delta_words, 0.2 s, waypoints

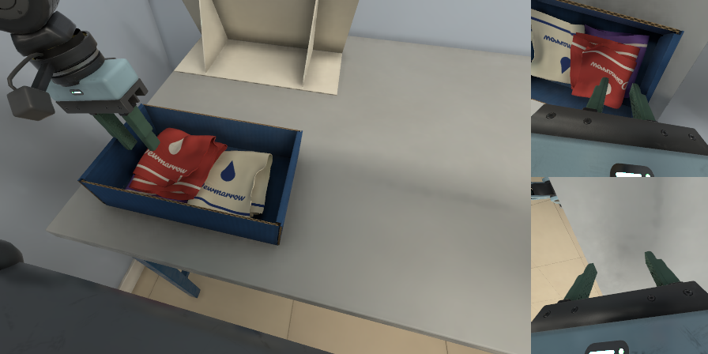R 391 222 88, 1 100 1, 23 -1 97, 81. L -202 288 271, 19 98 -5, -95 20 23, 36. Base. Head 14 55. Camera 365, 0 82 57, 100 0 0

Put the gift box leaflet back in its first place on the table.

L left 1 up 13 tipaway 1 tipleft 2 B500500500
